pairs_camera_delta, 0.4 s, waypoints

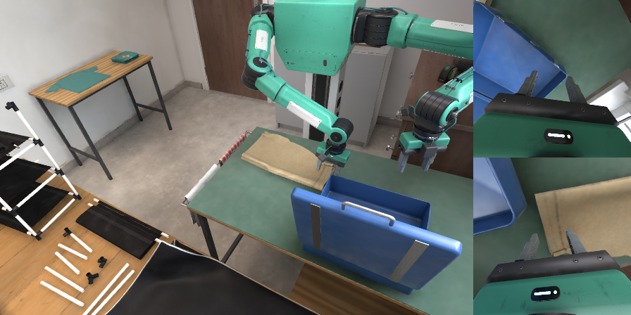R 358 54 1134, 0 70 71, -83 -39 39, 58. L 535 28 867, 12 74 66, 99 -9 -9, 60. Base. Camera 1610, -11 -75 -65

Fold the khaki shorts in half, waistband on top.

R: position x=+3 y=+17 z=+18 rotation rx=-0.5 ry=+0.1 rz=+0.0 | base forward=+0 left=+0 turn_left=+0.0
